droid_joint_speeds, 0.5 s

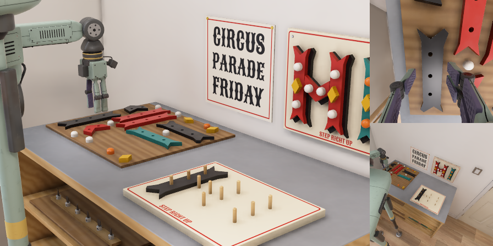R joints -58 102 87 97 77 91 -13, 741 79 61, 0 0 -100, -44 -90 0, 57. Torso joints 615. Base. Camera -750 -963 556, 86 42 -30, 43 -90 -1

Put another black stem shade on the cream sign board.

[0.00, -0.06, 0.05, 0.04, 0.07, -0.05, -0.02, 0.52, 0.002, 0.000, 0.000, 0.000]
